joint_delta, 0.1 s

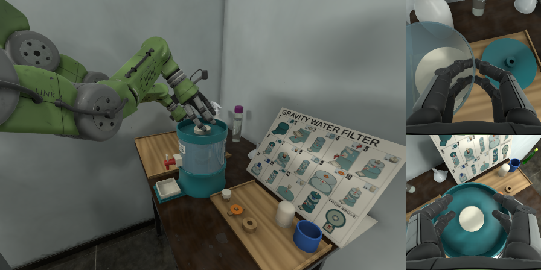R joints -37 -4 56 61 96 128 -67, 545 -41 263, 45 -42 -79, -69 -73 0, 74, tips 18 -45 147, 18 45 147, -18 46 146, -18 -46 146. L joints 16 23 19 42 49 -67 53, 703 263 91, 54 -29 -79, -47 -88 0, 0, tips 19 6 145, 18 -6 146, -18 -5 146, -18 6 145. Torso joints 783. Base. Camera 160 -473 471, 58 70 -42, 77 -64 1

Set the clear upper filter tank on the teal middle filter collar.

R552462544532507514441501t500500500i500500500m500500500r500501500 L500475533525502465531501t500465471i500548455m500549452r500453455 B500500500
